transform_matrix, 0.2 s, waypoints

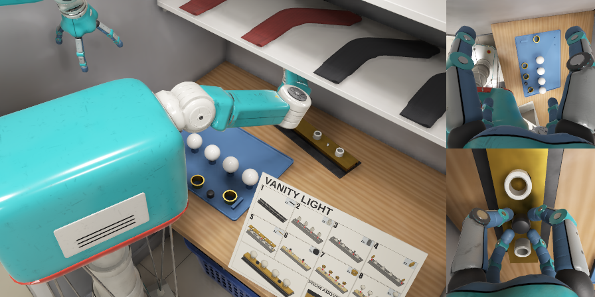R 219 -762 50, 0 -1 -100, 64 77 -1, 30, tips 0 -22 123, 21 0 123, 0 22 123, -22 0 123. L 272 -140 510, 32 -19 -93, 78 -50 37, 126, tips 0 73 123, 73 0 123, 0 -73 123, -73 0 123. Base. Camera -698 70 1157, 58 -36 -73, -51 -86 2
right matrix: -0.770 0.639 -0.003 0.219 0.639 0.769 -0.013 -0.762 -0.006 -0.012 -1.000 0.050; gripper: 0.030; thumb: 0.000 -0.022 0.123; index: 0.021 0.000 0.123; middle: 0.000 0.022 0.123; ring: -0.022 0.000 0.123
left matrix: 0.536 0.781 0.321 0.272 0.844 -0.503 -0.186 -0.140 0.016 0.370 -0.929 0.510; gripper: 0.126; thumb: 0.000 0.073 0.123; index: 0.073 0.000 0.123; middle: 0.000 -0.073 0.123; ring: -0.073 0.000 0.123
base: 0.000 0.000 0.000

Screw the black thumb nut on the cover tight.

right matrix: -0.654 0.757 -0.006 0.220 0.757 0.653 -0.012 -0.761 -0.005 -0.012 -1.000 0.050; gripper: 0.021; thumb: 0.000 -0.017 0.123; index: 0.017 0.000 0.123; middle: 0.000 0.018 0.123; ring: -0.018 0.000 0.123
left matrix: 0.536 0.781 0.319 0.272 0.844 -0.503 -0.187 -0.140 0.015 0.370 -0.929 0.510
